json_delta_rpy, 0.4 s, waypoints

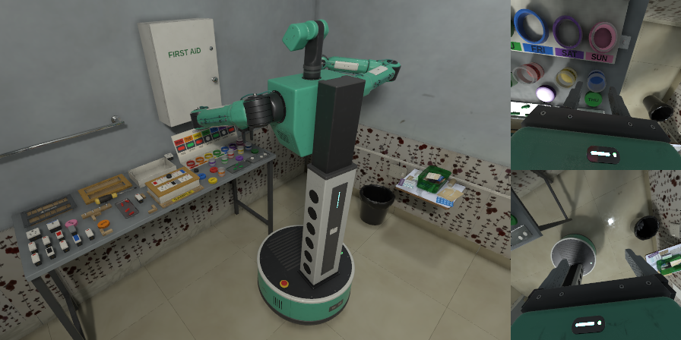R 404 -364 1075, 0 0 -100, -1 -100 0, 110. L 586 41 828, -1 -1 -100, 17 -99 0, 50. Base. Camera -867 780 1605, 75 -40 -53, -49 -87 -3

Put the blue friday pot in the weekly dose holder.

{"right": {"position": {"x": -0.2, "y": 0.0, "z": 0.1}}, "left": {"position": {"x": 0.8, "y": -1.8, "z": -36.8}, "rotation": {"roll": -0.1, "pitch": 0.0, "yaw": 0.0}}, "base": {"forward": 0.0, "left": 0.2, "turn_left": 0.0}}
